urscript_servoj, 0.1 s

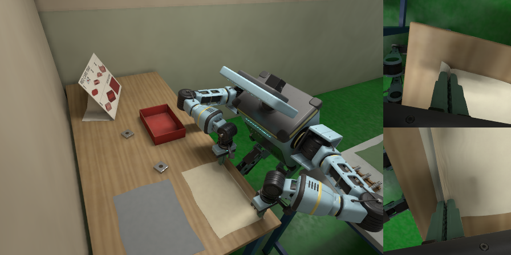R joints 130 18 -90 118 96 -88 17, 382 -16 822, -2 0 -100, 99 -11 -2, 3. L joints 141 66 -103 126 -83 88 -37, 422 294 822, -3 1 -100, 99 -11 -3, 2. Torso joints 269. Base. Camera 993 531 1688, -46 -62 -63, -83 55 6
servoj([2.2775, 0.3068, -1.5761, 2.0606, 1.6719, -1.5433, 0.2919]) # right
rq_move(248) # right
servoj([2.4569, 1.1459, -1.7963, 2.2031, -1.4517, 1.5406, -0.6372]) # left
rq_move(249) # left
set_torso([0.269])
set_base([0.000, 0.000, 0.0000])

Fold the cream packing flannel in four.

servoj([2.2863, 0.3124, -1.5447, 2.0149, 1.7359, -1.5700, 0.2445]) # right
rq_move(255) # right
servoj([2.4734, 1.1118, -1.7770, 2.1470, -1.3915, 1.5929, -0.6590]) # left
rq_move(255) # left
set_base([0.000, 0.000, 0.0001])
